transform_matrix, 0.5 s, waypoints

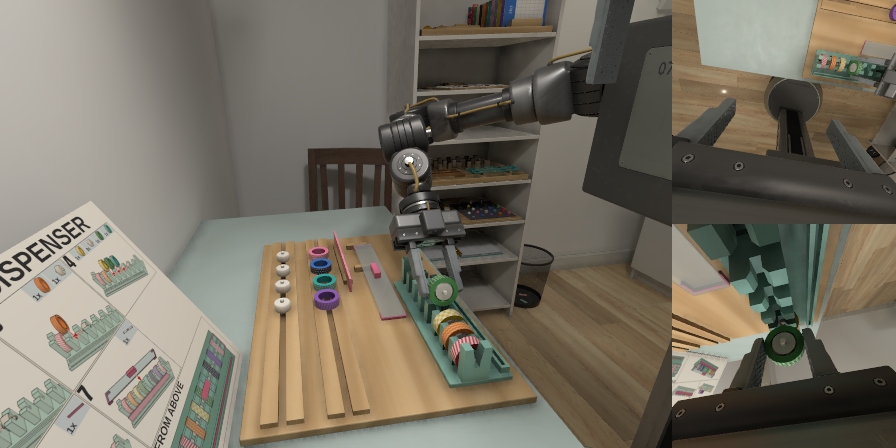R 427 -49 87, -5 73 -68, -100 -8 0, 44. L 365 174 391, 0 0 -100, 0 -100 0, 110. Camera 607 422 389, -4 -93 -37, -100 6 -4
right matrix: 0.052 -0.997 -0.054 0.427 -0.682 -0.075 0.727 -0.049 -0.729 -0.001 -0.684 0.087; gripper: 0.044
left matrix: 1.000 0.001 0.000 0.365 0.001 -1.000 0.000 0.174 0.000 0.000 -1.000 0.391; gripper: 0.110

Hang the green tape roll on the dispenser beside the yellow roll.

right matrix: 0.056 -0.997 -0.054 0.428 -0.683 -0.077 0.727 -0.051 -0.729 -0.004 -0.685 0.079; gripper: 0.030
left matrix: 1.000 0.003 0.000 0.366 0.003 -1.000 0.000 0.175 0.000 0.000 -1.000 0.392
